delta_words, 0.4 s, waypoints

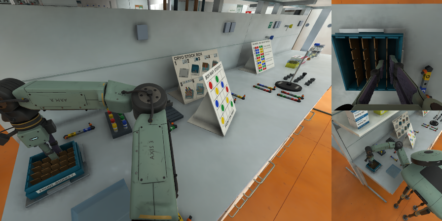R -406 406 298, 0 100 0, -58 0 81, 13. Base. Camera 452, 0 57 82, 100 0 0

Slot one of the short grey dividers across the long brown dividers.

R right 32 up 49 away 28 tipaway 0 open 3 B500500500
